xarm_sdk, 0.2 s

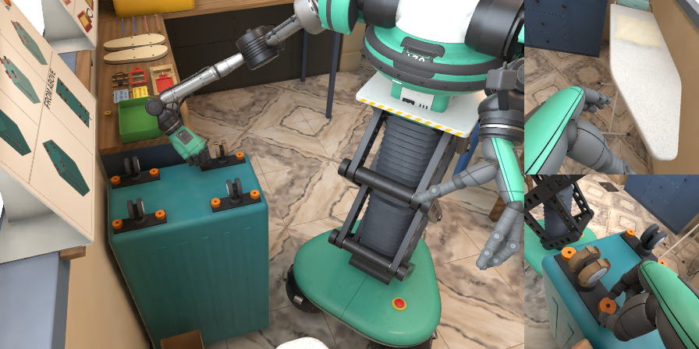R 290 -502 731, -25 3 -97, 11 99 0, 8, tips 15 30 124, 15 62 125, 7 45 63, -10 42 56, -22 42 51. L 484 211 1109, 59 -40 -70, -36 -91 21, 96, tips 15 12 123, 21 -106 124, 4 -106 125, -13 -107 122, -28 -104 102. Base. Camera 944 231 1568, -58 -45 -68, -60 80 -2
right.set_servo_cartesian([289.6, -501.7, 731.5, -179.9, -14.5, 173.6])
right.set_gripper_position(75)
right.move_thumb(15.4, 30.4, 123.9)
right.move_index(15.2, 62.5, 125.4)
right.move_middle(6.6, 45.3, 62.9)
right.move_ring(-9.9, 42.4, 55.8)
right.move_little(-21.9, 41.7, 50.9)
left.set_servo_cartesian([484.0, 211.4, 1108.9, 163.6, -42.8, -10.5])
left.set_gripper_position(850)
left.move_thumb(15.1, 12.0, 123.1)
left.move_index(21.1, -105.6, 124.2)
left.move_middle(4.0, -106.2, 125.3)
left.move_ring(-12.6, -106.9, 121.5)
left.move_little(-28.1, -104.4, 102.2)
base.move(0.0, 0.0, 0.0)

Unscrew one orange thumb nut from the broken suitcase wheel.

right.set_servo_cartesian([288.9, -503.2, 732.1, -179.9, -14.5, 184.1])
right.set_gripper_position(0)
right.move_thumb(18.8, 67.2, 105.9)
right.move_index(23.4, 24.7, 104.3)
right.move_middle(6.6, 45.3, 62.8)
right.move_ring(-10.0, 43.2, 55.9)
right.move_little(-21.6, 41.7, 50.8)
left.set_servo_cartesian([483.2, 211.1, 1109.3, 163.6, -42.8, -10.5])
